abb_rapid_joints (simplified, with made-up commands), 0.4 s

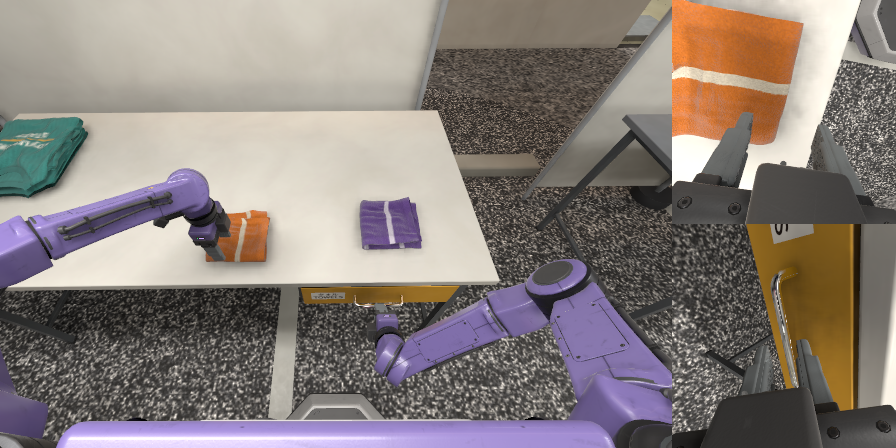R joints 62 28 46 104 -161 -87 65, 396 -123 713, 72 0 -69, 69 1 72, 25. L joints 83 56 76 94 -71 -83 -26, 517 294 881, 0 0 -100, -100 -1 0, 59. Torso joints 817. Base. Head 0 54. Camera 123 0 1523, 58 0 -81, 0 -100 0
T_ROB_R: MoveAbsJ [62.1,27.6,46.3,104.3,-161.4,-87.0,65.1], v10, fine, tool0;
T_ROB_R: g_MoveTo 25.3;
T_ROB_L: MoveAbsJ [83.5,56.1,75.6,93.9,-71.3,-83.3,-26.2], v10, fine, tool0;
T_ROB_L: g_MoveTo 58.7;
Set_torso [817.3];
Set_base [0.0,0.0,0.0];
Set_head [-0.1,54.4];

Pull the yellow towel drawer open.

T_ROB_R: MoveAbsJ [64.7,22.3,42.0,97.8,-160.0,-81.8,67.8], v80, fine, tool0;
Set_base [-0.2,0.0,0.0];
Set_head [-0.2,54.4];
